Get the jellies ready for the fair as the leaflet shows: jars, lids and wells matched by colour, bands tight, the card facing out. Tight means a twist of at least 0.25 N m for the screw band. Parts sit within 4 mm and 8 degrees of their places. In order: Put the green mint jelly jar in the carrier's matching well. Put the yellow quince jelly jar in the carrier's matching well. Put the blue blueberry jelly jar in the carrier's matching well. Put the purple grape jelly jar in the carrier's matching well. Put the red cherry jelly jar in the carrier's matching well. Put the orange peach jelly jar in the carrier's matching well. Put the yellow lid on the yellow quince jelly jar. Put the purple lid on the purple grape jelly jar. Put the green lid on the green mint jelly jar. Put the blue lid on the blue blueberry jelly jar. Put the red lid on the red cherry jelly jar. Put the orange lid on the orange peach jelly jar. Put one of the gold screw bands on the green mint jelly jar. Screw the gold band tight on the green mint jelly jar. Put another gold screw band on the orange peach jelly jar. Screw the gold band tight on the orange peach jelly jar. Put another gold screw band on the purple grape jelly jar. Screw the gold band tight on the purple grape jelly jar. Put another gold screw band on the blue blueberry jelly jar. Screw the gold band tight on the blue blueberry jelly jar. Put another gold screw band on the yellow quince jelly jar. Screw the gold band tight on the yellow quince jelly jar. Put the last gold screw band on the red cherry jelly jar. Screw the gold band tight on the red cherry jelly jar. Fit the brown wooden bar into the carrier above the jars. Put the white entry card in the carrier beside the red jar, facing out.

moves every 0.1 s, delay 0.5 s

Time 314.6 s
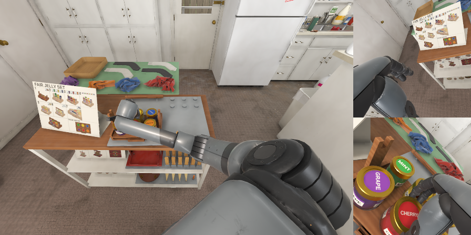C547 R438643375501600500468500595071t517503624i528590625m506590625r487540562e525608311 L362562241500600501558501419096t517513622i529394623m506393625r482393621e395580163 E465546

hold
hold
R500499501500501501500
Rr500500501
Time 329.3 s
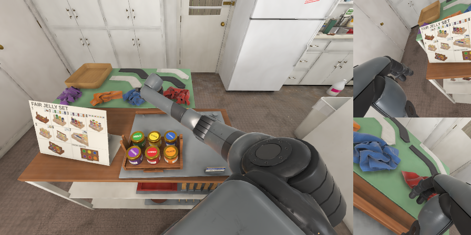C547 R467636416501600500497500600072t516503623i528590624m506591624r487540566e529596323 L362562241500600500558500418096t517513622i529394623m506393625r482393621e396580162 E465546

hold
hold
hold
hold
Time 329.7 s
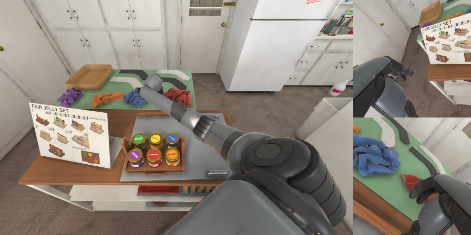C547 R467635416500600500497500600072t516503623i528590624m506591624r487540566e528596324 L362562242500600501558501419096t517513622i529394623m506393625r482393621e394580163 E465546

hold
R500508500
R499517499
R499525498
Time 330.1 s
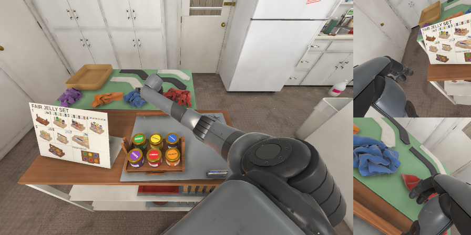C547 R467635416500600500497500600072t516503623i528590624m506591624r487540566e528596323 L362562241500600501558501419096t517513622i529394623m506393625r482393621e395580162 E465546

R499529497
R499527497
R499520498
R500510500
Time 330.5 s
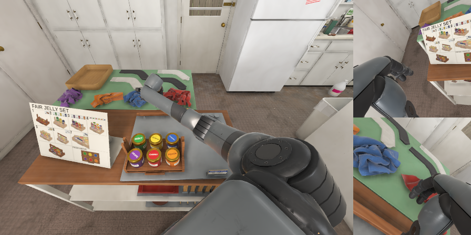C547 R467636416500600500497500600072t516503623i528590624m506591624r487540566e528596324 L362562242500600501558501419096t517513622i529394623m506393625r482393621e395580163 E465546

hold
hold
hold
hold
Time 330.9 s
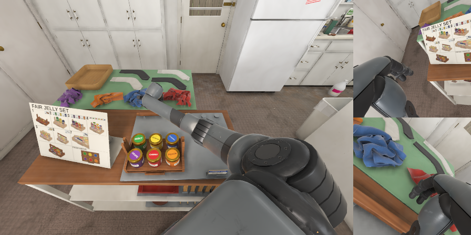C547 R466648415500600500497500600072t516503623i528590624m506591624r487540566e526598321 L362562242500600501558501419096t517513622i529394623m506393625r482393621e395580163 E465546

R500507500t500503500i500496500m500497500
R499514501t500509500i499490500m500492500
R499521501t500512500i499487500m500488500
R499525501t500512500i499487500m500488500
R500523501t500510500i499489500m500488500
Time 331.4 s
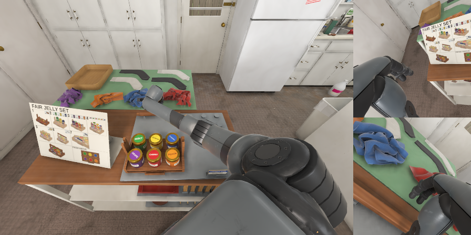C547 R466650415500600500497500600072t516503623i528590624m506591624r487540566e526599321 L362562242500600501558501419096t517513622i529394623m506393625r482393621e395580163 E465546

R499517500t500509500i500495500m500495500
R500508500t500502500i500496500m500495500
R500502500t500502500m500497500
Ri500499500m500499500
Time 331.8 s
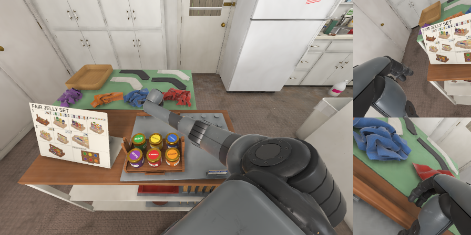C547 R466657416500600500497500600051t517512624i526579624m506581625r487540566e524598321 L362562242500600501558501419096t517513622i529394623m506393625r482393621e395580163 E465546

Rt501511498i500495499m500495499r500500498
Rt500504500i500497500m500496500r500500501
Rt500504500i500496500m500496500r500500501
Rt500501501i500497501m500496501
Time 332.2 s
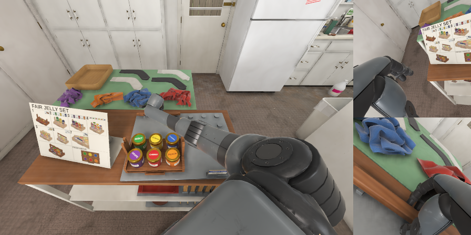C547 R466663416500600500497500600035t517521624i526571624m506572625r487540566e520598320 L362562242500600501558501419096t517513622i529394623m506393625r482393621e395580163 E465546

Rt500503500i500496500m500496500
Rt500504500i500495500m500495500
Rt500499500i500499500m500497500
Rt501510497i500495498m500495498r500500499
